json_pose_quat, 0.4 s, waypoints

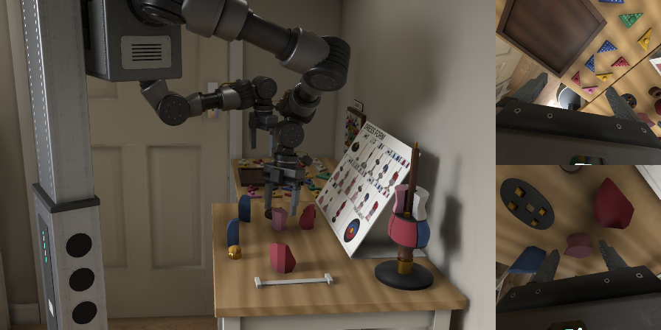R 414 -189 58, -13 -5 -99, 33 -94 0, 74. L 571 135 141, 0 0 -100, 0 -100 0, 110. Base. Camera -397 -1294 556, 52 81 -26, 84 -53 1
{"right": {"position": [0.414, -0.189, 0.058], "rotation": [0.011, 0.983, 0.167, -0.071], "gripper": 0.074}, "left": {"position": [0.571, 0.135, 0.141], "rotation": [0.001, 1.000, 0.000, 0.000], "gripper": 0.110}, "base": [0.000, 0.000, 0.000]}

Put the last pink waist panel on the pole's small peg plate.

{"right": {"gripper": 0.052}, "left": {"position": [0.571, 0.134, 0.141]}}
